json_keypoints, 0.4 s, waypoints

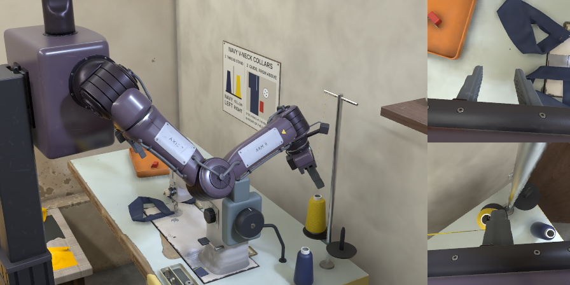R 642 -299 1013, 41 -29 -87, -59 -81 0, 0. L 431 393 915, 42 -5 -91, -10 -100 1, 45. Base. Camera -397 -1333 1724, 51 77 -38, 83 -56 -1
{"right": {"points": [592.9, -263.5, 1116.4, 647.7, -290.5, 1012.6, 635.9, -306.7, 1012.5]}, "left": {"points": [379.9, 398.5, 1024.0, 427.3, 360.2, 915.5, 433.7, 425.1, 915.1]}, "base": [0.0, 0.0, 0.000]}

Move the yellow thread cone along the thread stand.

{"right": {"points": [593.9, -262.2, 1115.5, 662.4, -270.7, 1011.7, 622.6, -325.1, 1011.8]}, "left": {"points": [379.6, 398.5, 1023.2, 427.6, 360.8, 914.9, 434.1, 425.7, 914.8]}, "base": [0.1, -0.5, 0.000]}
